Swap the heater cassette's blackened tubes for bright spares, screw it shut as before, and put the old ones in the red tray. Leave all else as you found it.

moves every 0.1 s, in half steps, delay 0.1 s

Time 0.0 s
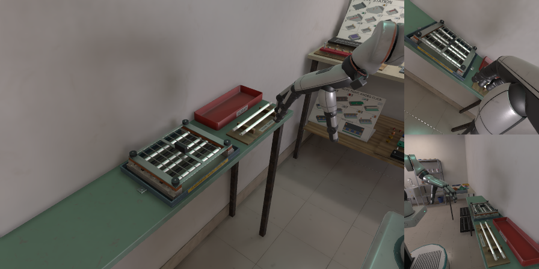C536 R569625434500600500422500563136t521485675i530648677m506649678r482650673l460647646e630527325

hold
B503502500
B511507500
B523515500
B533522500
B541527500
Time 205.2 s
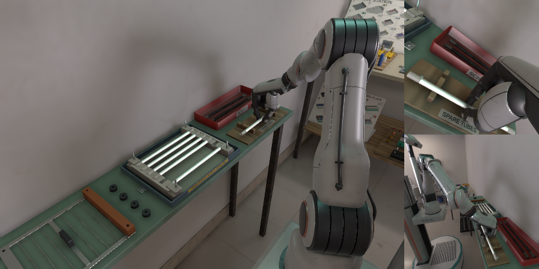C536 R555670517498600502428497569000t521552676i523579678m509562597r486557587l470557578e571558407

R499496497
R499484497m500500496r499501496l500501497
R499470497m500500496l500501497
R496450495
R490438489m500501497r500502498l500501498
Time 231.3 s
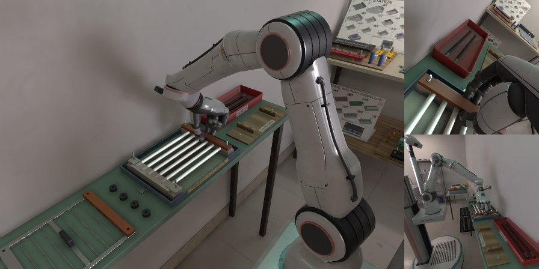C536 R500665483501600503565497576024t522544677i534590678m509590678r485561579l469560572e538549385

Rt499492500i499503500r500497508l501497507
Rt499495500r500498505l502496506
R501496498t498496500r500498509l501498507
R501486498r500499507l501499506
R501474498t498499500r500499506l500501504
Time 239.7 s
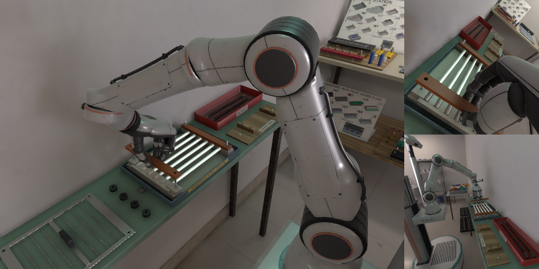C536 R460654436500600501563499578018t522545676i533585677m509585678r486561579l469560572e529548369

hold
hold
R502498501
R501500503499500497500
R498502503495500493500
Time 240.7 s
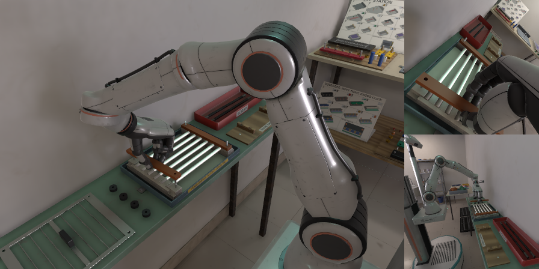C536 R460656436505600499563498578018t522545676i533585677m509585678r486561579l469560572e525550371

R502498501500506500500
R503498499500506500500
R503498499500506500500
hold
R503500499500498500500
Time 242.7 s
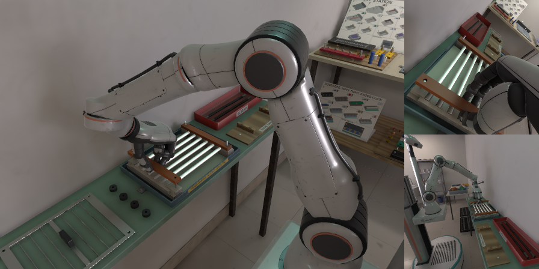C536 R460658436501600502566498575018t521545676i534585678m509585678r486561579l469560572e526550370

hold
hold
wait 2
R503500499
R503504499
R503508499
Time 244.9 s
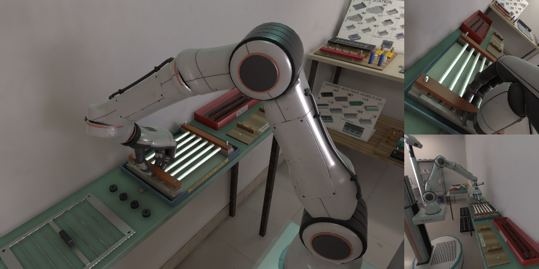C536 R460663436501600502566498575018t521545676i534585678m509585678r486561579l469560572e524551371

R501506498
R501506498t502522493
hold
R503500499
hold
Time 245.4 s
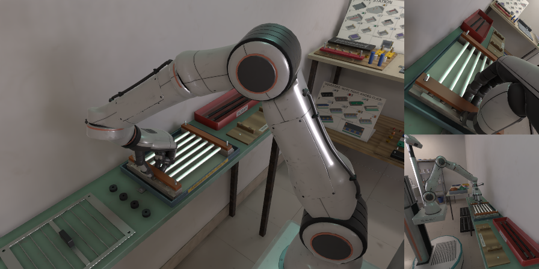C536 R460665436501600502566498576018t522545676i534585678m509585678r486561579l469560572e524551371

hold
Rt501511497i499496498m500493497
Rt499500500i500499500m500499500
Rt500499500i500501500m500501500
Rt500499500i500502500m500502500
Rt500499500i500503500m500503500
Rt500498499i500503500m500503500
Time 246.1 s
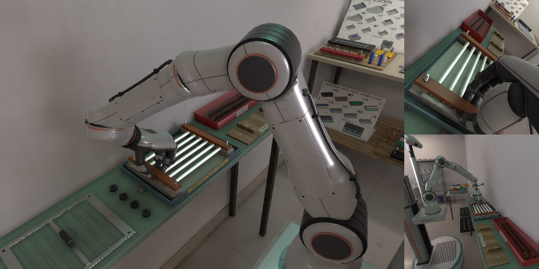C536 R460665436501600502566498576022t522543677i534587678m509586678r486561579l469560572e524551371

Rt500494499i500506500m500509500r500498505l501498504
Rt500495500i500505500m500510501l500498504
Rt500498500i500504500m500510501r500498510l501497508
Rr500499507l500499505
R503494499r500500505l501500505
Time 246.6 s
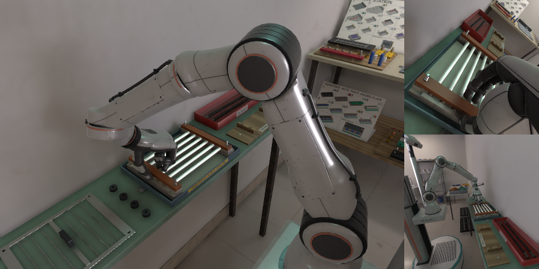C536 R460665436501600502566498575035t522537676i534593678m509595677r486559585l469557577e524551371

R502482501m499502501r500500503l501500502
R499462497m500499500r500500503l501500502
R497444494m500496500l500500502
R483444478r500499502l500500502
R462466459l500499502
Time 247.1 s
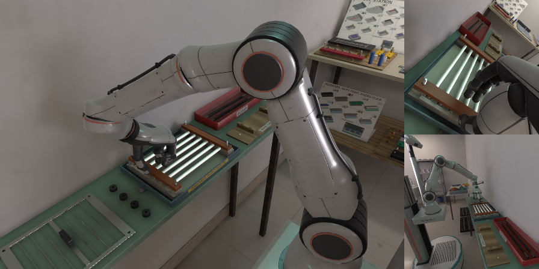C536 R459658436501600502566498575035t522539676i534594678m509597678r486558592l469557582e526549370

R443486439r500499501l501499502
R432496426t500505499i500497500m500497499r500500499l501499500
R427500420t500501500i500499500m500499499r500500501l501500500
R427500422497500501500t500505499i500498499m500497499r500500499
R428500421t501511497i499495498m500494498r500500496l500501497
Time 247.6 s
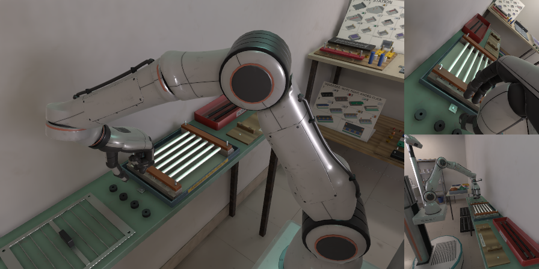C536 R444653419501600503566497575030t522541676i534592678m509593677r486557593l470555584e518553366

R428500421t500499500i500499500m500500501r499500500l500500501
R429500424t500503500i500498500m500499500r500500499l500500499
R427500423498502503500t499492503i501504502m500504502r500500503l500500502
R426502420i500503501l500500501
R427502423
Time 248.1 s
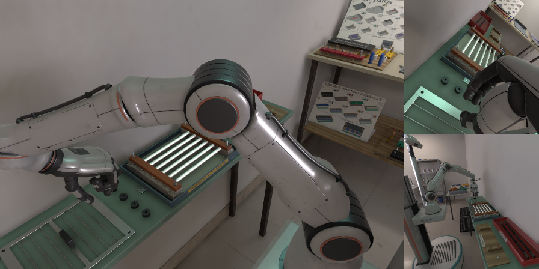C536 R424653398501600502567498575025t522544676i534590677m509591677r486557592l470556583e504562360

R436514432t500498500m500501500
R450538447
R467548465
R486540485
R499522497
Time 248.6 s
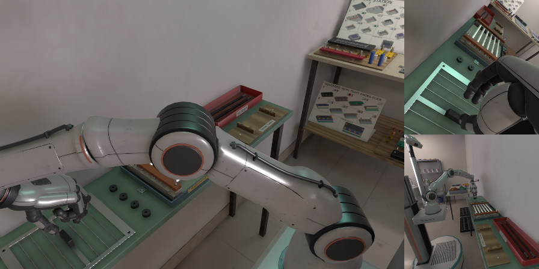C536 R408660381501600502567498574032t521540677i533593678m509593678r486557594l469556585e491577354

R502508501
hold
hold
hold
R504506500
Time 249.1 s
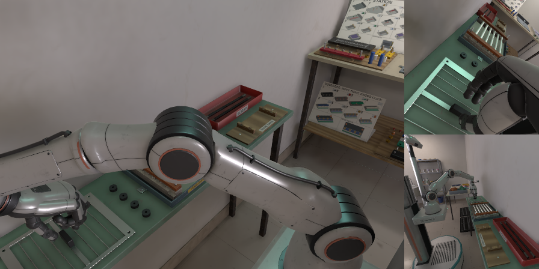C536 R408663380500600501567499574032t521540677i533593678m509593678r486557594l469556585e490578353

R504516500
R503528499
R503534499
R503530499
R504520500
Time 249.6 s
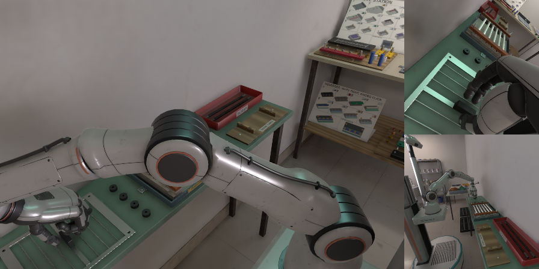C536 R408670380500600501567499574032t521540677i533593678m509593678r486557594l469556585e489579353

R503508502
hold
hold
R503498499t500503500i500497500m500497500
Rt500505500i500495500m500495500
Rt500505500i500494500m500495500
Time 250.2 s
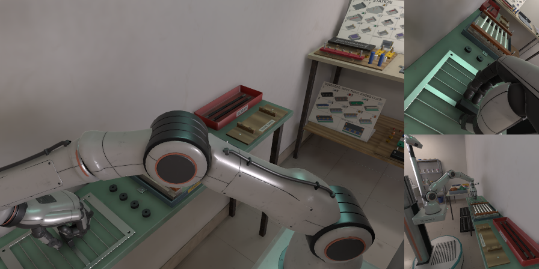C536 R408672381500600501567499575031t521540677i533592678m509593678r486557594l469556585e489580354

Rt500505500i500494500m500495500
Rt500504500i500494500m500495500
Rt500504500i500494500m500495500
Rt500504500i500494500m500494500
Rt500499500i500494500m500494500
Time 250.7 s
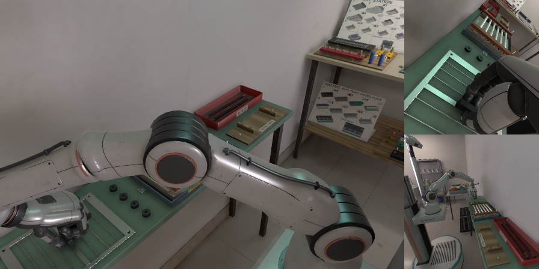C536 R408672380500600501567499575016t522547677i533583678m509584678r486557594l469556585e489580353

Ri500494500m500494500
Rt500502499i500498499m500499499
Rt501513497i499496498m500497498r500500498l501500498
Rt502523493i498493496m499494496r500500496l501501496
Rt502528491i497488496m499489495r500500496
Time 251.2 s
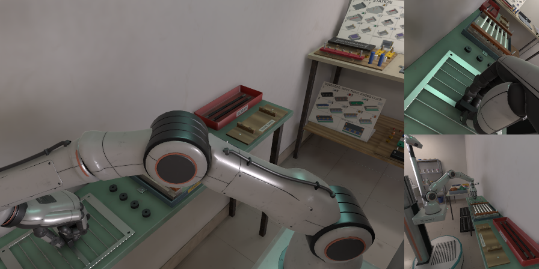C536 R408672380500600501567499575011t522547677i534579678m509579678r486557594l469556584e489580353

Rt502525491i497488495r500500496l501501496
Ri498487495r500500496l501501497
Rm499489494r500500496l501501497
Rr500501496l500501497
hold
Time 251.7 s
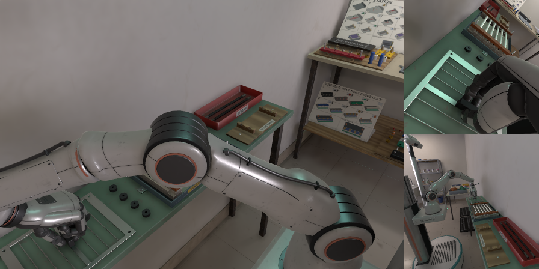C536 R408672380500600501567499575008t521550676i534579678m509579678r486557587l470557578e489580353

Rr500501496l500501497
R502496501
R503494499r500501496l500501497
R503494499
hold
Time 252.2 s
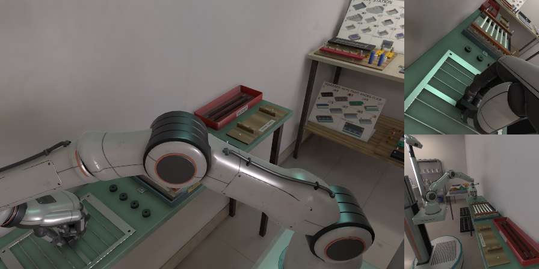C536 R408672380500600501567499574008t521550676i534579678m508579677r486558582l470559574e489580353

Rr499502499l500500499
hold
R502490501
R502476501
R503458502
R505438503
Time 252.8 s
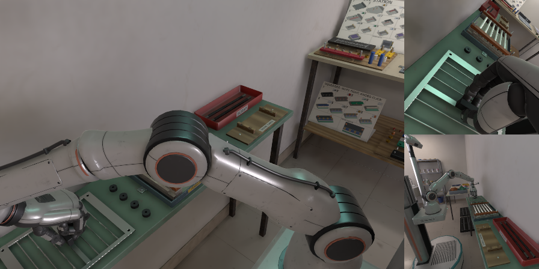C536 R408670380500600501567499575008t521550676i534579678m508579677r486560580l469559573e489579353

R509428508
R518428517
R529440529
R540452542
R553468556
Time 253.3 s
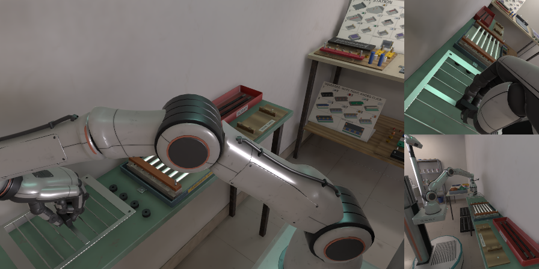C536 R411654384500600501567500574008t521550676i534579678m508579677r486560580l469559573e495572355

R567482572
R576492580501502498500
R578494581
R577494582
R577496582
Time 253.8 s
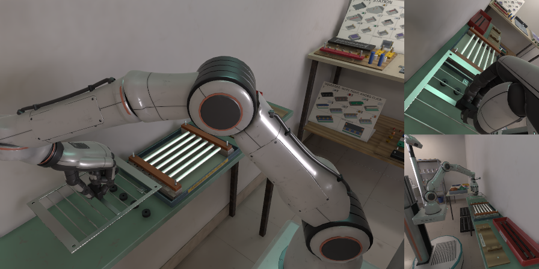C536 R428650403500600501567500574008t521550676i534579678m508579677r486560580l469559573e508559362

R575496581
R575496581
R577494582
R577496582
R576496584503502499500
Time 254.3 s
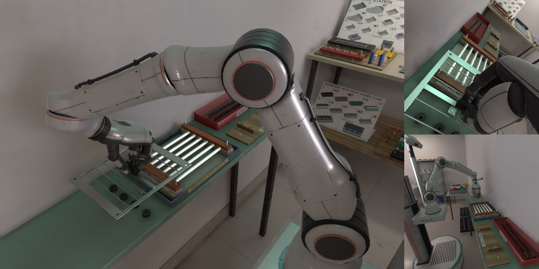C536 R448650425500600500567500574008t521550676i534579678m508579677r486560580l469559573e522551368

R576496584
R575496581
R579496583t503524492i496487495r500501499
R573496580
R568496574
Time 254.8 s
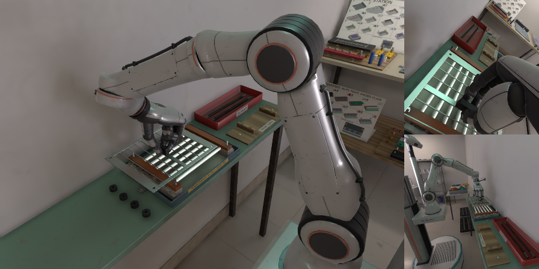C536 R468650448500600500567500574008t521550676i534579678m508579677r486560580l469559573e532547372

R553502556
R530510532
R513514513
hold
hold
